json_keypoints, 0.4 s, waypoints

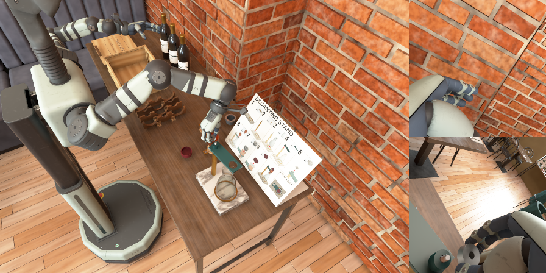R 472 -322 292, 3 -2 -100, -95 -30 -2, 20, tips 13 21 105, 20 54 106, 5 54 105, -8 36 47. L 485 271 421, 44 -88 -18, -90 -44 -2, 81, tips 13 10 103, 18 -89 104, 3 -89 105, -11 -90 102. Base. Camera 127 -876 1112, 31 54 -78, 87 -48 1
{"right": {"points": [468.5, -320.1, 412.1, 491.3, -316.3, 292.7, 453.0, -328.2, 291.7], "thumb": [12.6, 21.2, 104.5], "index": [20.4, 53.8, 105.6], "middle": [4.9, 54.0, 105.5], "ring": [-8.3, 36.1, 46.9]}, "left": {"points": [431.8, 376.5, 442.8, 439.6, 248.5, 420.5, 529.7, 293.2, 422.2], "thumb": [12.6, 10.3, 103.3], "index": [17.8, -89.0, 104.3], "middle": [3.4, -89.5, 105.3], "ring": [-10.6, -90.1, 102.1]}, "base": [0.0, 0.0, 0.000]}

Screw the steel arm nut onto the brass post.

{"right": {"points": [471.5, -323.2, 412.4, 486.8, -320.4, 292.8, 462.4, -327.9, 292.2], "thumb": [14.6, 36.0, 100.7], "index": [18.9, 45.1, 102.9], "middle": [4.7, 47.1, 103.0], "ring": [-8.3, 36.2, 46.8]}, "left": {"points": [432.0, 376.5, 442.6, 439.7, 248.5, 420.4, 529.8, 293.1, 422.1]}}
